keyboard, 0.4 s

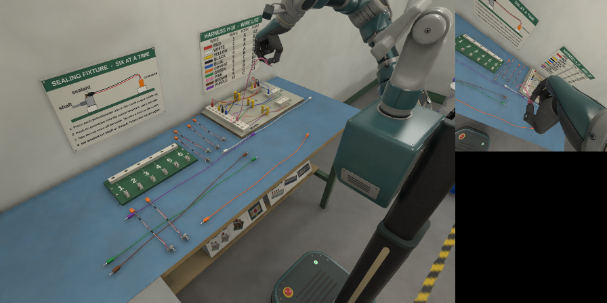R 122 360 836, 10 99 -8, -65 13 75, 0, tips 19 36 106, 18 56 108, 6 45 63, -10 43 55, -22 42 51. Base. Camera 1608, -1 65 76, 100 1 0

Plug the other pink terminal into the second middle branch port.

> a2 f1 w2 B 74 -17 -4.9
